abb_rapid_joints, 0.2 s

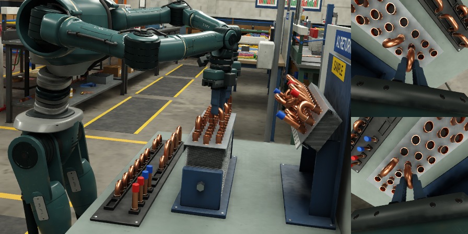R joints 82 23 -79 81 -99 96 -93, 519 -89 250, 0 1 -100, 50 86 0, 15. L joints 102 37 -109 87 -80 78 -103, 521 196 250, 1 0 -100, -50 86 0, 15. Torso joints 484. Base. Camera 626 -1542 536, -15 97 -21, 98 17 6
T_ROB_R: MoveAbsJ [81.5,22.6,-78.8,81.1,-98.8,96.3,-92.6], vmax, fine, tool0;
T_ROB_R: g_MoveTo 15.2;
T_ROB_L: MoveAbsJ [101.8,36.9,-109.1,86.7,-79.9,78.4,-102.6], vmax, fine, tool0;
T_ROB_L: g_MoveTo 15.1;
Set_torso [483.6];
Set_base [0.0,0.0,0.0];

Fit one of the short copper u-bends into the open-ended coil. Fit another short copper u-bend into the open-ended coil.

T_ROB_R: MoveAbsJ [81.4,22.6,-78.9,81.1,-98.9,96.1,-92.6], vmax, fine, tool0;
T_ROB_R: g_MoveTo 0.1;
T_ROB_L: MoveAbsJ [101.6,36.8,-109.2,86.7,-80.0,78.3,-102.6], vmax, fine, tool0;
T_ROB_L: g_MoveTo 0.1;
Set_base [-0.1,0.1,0.0];
